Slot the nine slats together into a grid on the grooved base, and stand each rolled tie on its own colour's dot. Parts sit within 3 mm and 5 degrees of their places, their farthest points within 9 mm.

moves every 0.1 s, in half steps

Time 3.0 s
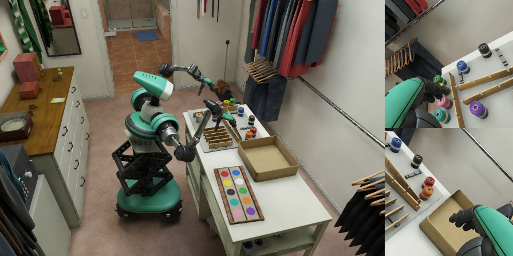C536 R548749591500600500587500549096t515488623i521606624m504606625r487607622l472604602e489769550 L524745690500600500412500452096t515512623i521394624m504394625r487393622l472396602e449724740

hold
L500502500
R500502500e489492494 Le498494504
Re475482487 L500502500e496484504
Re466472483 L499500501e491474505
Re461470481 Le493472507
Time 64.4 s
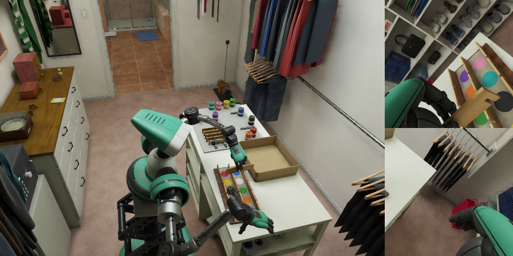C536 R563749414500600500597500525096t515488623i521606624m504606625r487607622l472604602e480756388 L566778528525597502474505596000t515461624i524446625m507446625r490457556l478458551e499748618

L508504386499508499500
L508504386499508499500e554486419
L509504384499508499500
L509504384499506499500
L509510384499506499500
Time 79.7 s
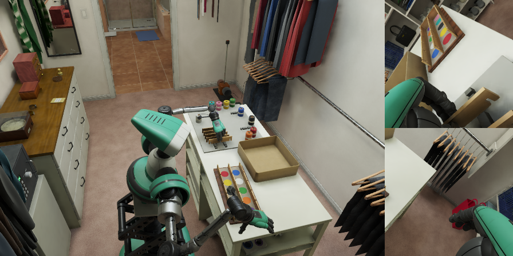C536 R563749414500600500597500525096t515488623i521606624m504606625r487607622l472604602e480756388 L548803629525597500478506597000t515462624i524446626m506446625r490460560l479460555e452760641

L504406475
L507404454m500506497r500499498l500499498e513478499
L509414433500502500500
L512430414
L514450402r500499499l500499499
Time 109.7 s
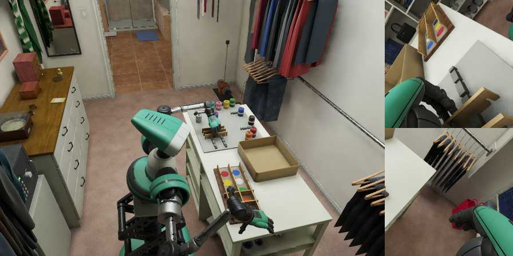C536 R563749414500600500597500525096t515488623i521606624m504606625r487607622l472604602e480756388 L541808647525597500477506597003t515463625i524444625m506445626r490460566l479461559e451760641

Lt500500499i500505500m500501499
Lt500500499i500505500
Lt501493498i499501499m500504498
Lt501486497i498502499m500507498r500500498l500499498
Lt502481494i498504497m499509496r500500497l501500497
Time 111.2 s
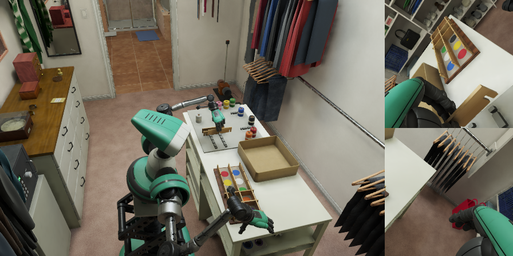C536 R563749414500600500597500525096t515488623i521606624m504606625r487607622l472604602e480756388 L545780623525597501478505597000t515461625i524445625m507446626r490459557l478459552e452756641

L519486389499502499500e520492498
L519492386499504499500e520496498
L519498386i498506498r499499499
L519498389
L518498388497502500500
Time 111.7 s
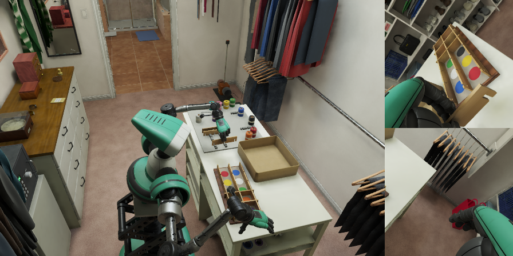C536 R563749414500600500597500525096t515488623i521606624m504606625r487607622l472604602e480756388 L550779594525597501480505598000t515461625i523445625m507446626r490458556l478458551e459755640

L518500388
L518500388500502500500e555496486
L518498388500504500500e561490481
L518498388e567494475
L518500388499502499500e568496471
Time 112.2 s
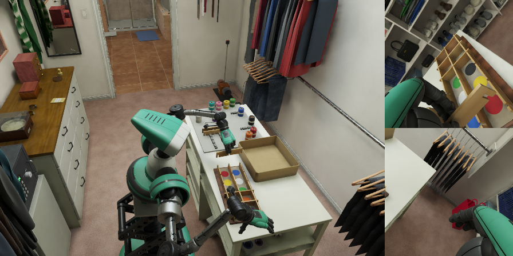C536 R563749414500600500597500525096t515488623i521606624m504606625r487607622l472604602e480756388 L555779565524597500482505598000t515461625i523445625m507446626r490458556l478458551e474754636

L519506389e565492468
L519508389499502499500
L517514390
L517524390499502499500t500485495m498510495r500499500
L517536405e558502454
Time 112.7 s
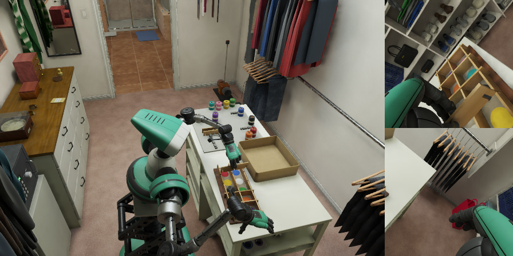C536 R563749414500600500597500525096t515488623i521606624m504606625r487607622l472604602e480756388 L560783536525597499484505599000t515461625i523445625m506447626r490457556l478458551e492753625

L514548426
L508550455
L503546479
L499530496
L499514501500502500500
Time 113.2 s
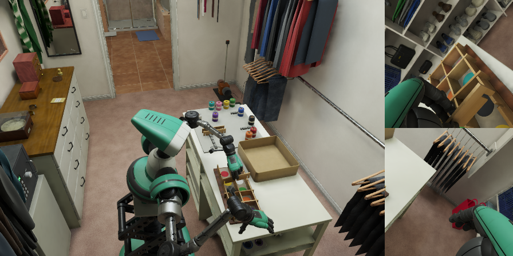C536 R563749414500600500597500525096t515488623i521606624m504606625r487607622l472604602e480756388 L561794527525597499484505599000t515461625i523445625m505447626r490457556l478458551e499756619

hold
hold
L500500500t499485494
L500500500501502499500
L500500500503508500500
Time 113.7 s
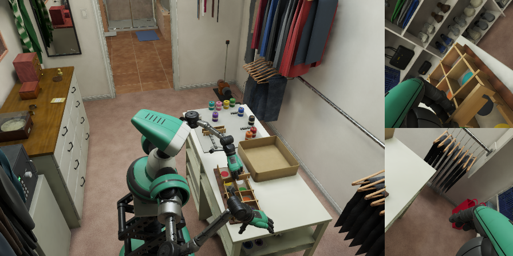C536 R563749414500600500597500525096t515488623i521606624m504606625r487607622l472604602e480756388 L561794527525597499486505599000t514461625i523445625m505447626r490457556l478458551e499757619

L500500500506514500500
L500502500506516500500
L500504500506514500500
L500504500503510500500
L500504500503506500500
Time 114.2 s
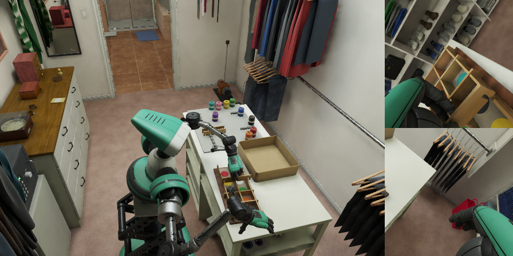C536 R563749414500600500597500525096t515488623i521606624m504606625r487607622l472604602e480756388 L562795527525597500497501600000t514461625i523445625m505447626r490457556l478458551e501757617

hold
hold
hold
L497500500499498499500
L497504500
L497508500497498500500
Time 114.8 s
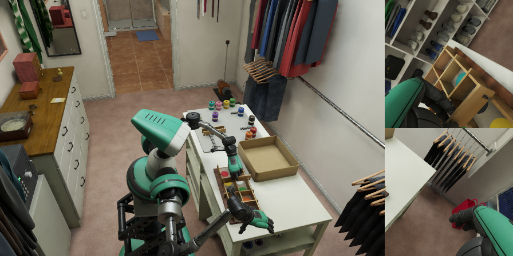C536 R563749414500600500597500525096t515488623i521606624m504606625r487607622l472604602e480756388 L561795527525597500497500600000t514461625i523445625m505447626r490457556l478458551e501758617

L500510500
L500510500
L500512500t498485495
L497514500
L499516501e499498501
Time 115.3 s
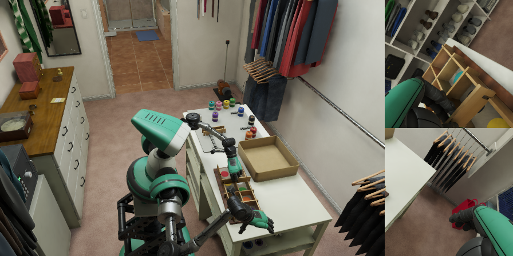C536 R563749414500600500597500525096t515488623i521606624m504606625r487607622l472604602e480756388 L561798527525597499496502600000t514462625i523445625m505447626r490457556l478458551e500759618

L500516500
L500514500
L500514500
L500514500
L499510501
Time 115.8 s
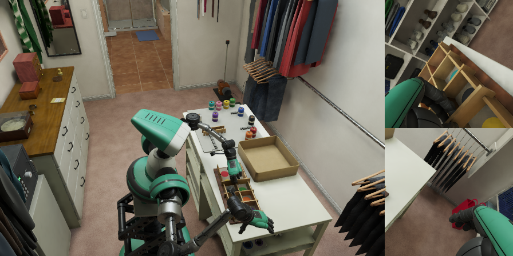C536 R563749414500600500597500525096t515488623i521606624m504606625r487607622l472604602e480756388 L561802527525597499496502600000t514462625i523445625m505447625r490457556l478458551e500760618

hold
hold
L501500501
L503494500501500501500
L503492500503498503500
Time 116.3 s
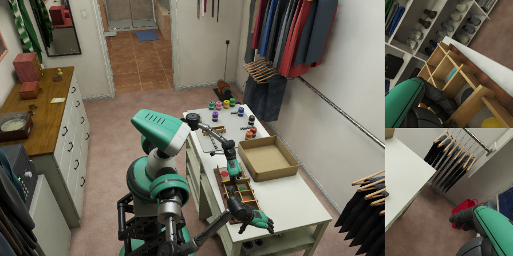C536 R563749414500600500597500525096t515488623i521606624m504606625r487607622l472604602e480756388 L561802527525597500496501600000t514462625i523445625m505447625r490457556l478458551e500760618

L503490500503498503500
hold
L500500500501500501500
L500506500i500506498m501510495
L500508500
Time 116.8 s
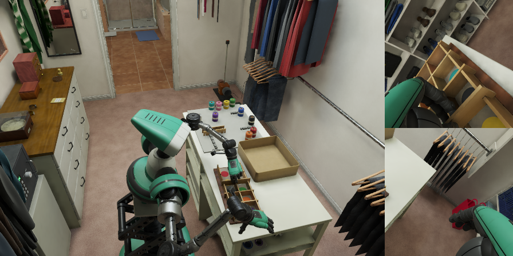C536 R563749414500600500597500525096t515488623i521606624m504606625r487607622l472604602e480756388 L561802527523597502496499600000t514462625i523445625m506447626r490457556l478458551e501759617

L500510500
L499510501499500499500
hold
hold
hold
Lt499489497i499504499m498508496
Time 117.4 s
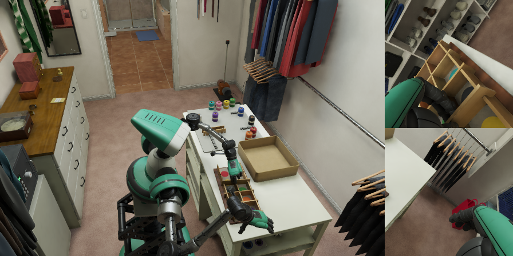C536 R563749414500600500597500525096t515488623i521606624m504606625r487607622l472604602e480756388 L562802528524597501495500600000t514462625i524446625m508447626r490457556l478458551e501760617

Lt500496499i500501500m499503499
Lt500501500i500499500m500499500
Lt500502500m501499500
L500510500t500502500i500498500m501498500
Lt500503500i500498500m500497500
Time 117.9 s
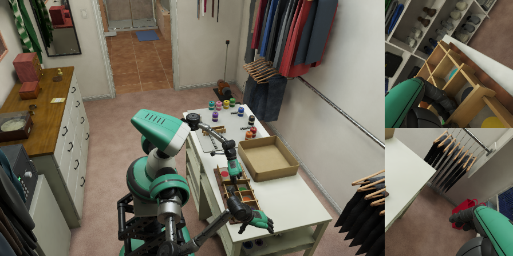C536 R563749414500600500597500525096t515488623i521606624m504606625r487607622l472604602e480756388 L561802527524597501495500600003t514463625i524444626m508446626r490457556l478458551e501760617

Lt500506500i500494500m500492500r500501501l500501501
Lt501507500i500496500m500491500r500500503l500500503
Lt502507500m499492500r500501504l501502505
Lt502507501i499500500l500501503
L500504503t503507501m498497501r500503504l501502504
